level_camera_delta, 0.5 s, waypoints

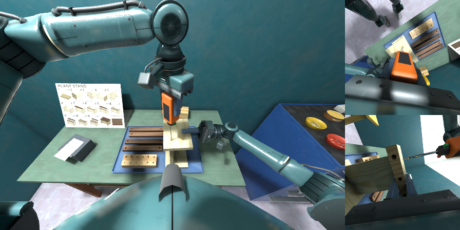R 53 427 311, -100 2 -4, -2 -100 0, 18. L -4 239 269, 0 100 1, -71 0 70, 42. Base. Head 0 45. Camera 644, 0 71 71, 100 0 0

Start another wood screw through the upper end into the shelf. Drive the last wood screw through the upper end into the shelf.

R501505500501500497483 L499514500500500500490 B500500500
